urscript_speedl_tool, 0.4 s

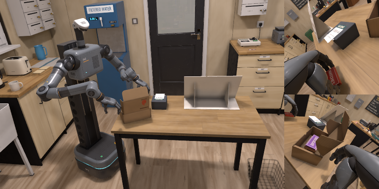R -275 779 1349, -1 99 10, 100 0 10, 68, tips 17 4 124, 27 89 125, 6 89 125, -16 89 121. L -65 873 1786, 0 100 0, -97 0 25, 50, tips 16 -14 123, 27 -80 125, 6 -81 124, -15 -75 121. Base. Camera 1725, -4 44 90, 100 8 0

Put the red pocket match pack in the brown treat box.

speedl(in_tool([0.000, 0.000, 0.000, 0.00, 0.00, 0.00]), a=5) # right
rq_move(73) # right
set_thumb([0.000, 0.000, 0.000]) # right
set_index([0.000, 0.000, 0.000]) # right
set_middle([0.000, 0.000, 0.000]) # right
set_ring([0.000, 0.000, 0.000]) # right
speedl(in_tool([0.198, 0.019, -0.116, 0.01, 0.00, 0.67]), a=5) # left
rq_move(163) # left
set_thumb([0.000, 0.000, 0.000]) # left
set_index([0.000, 0.000, 0.000]) # left
set_middle([0.000, 0.000, 0.000]) # left
set_ring([0.000, 0.000, 0.000]) # left
set_base([0.000, 0.000, 0.000])
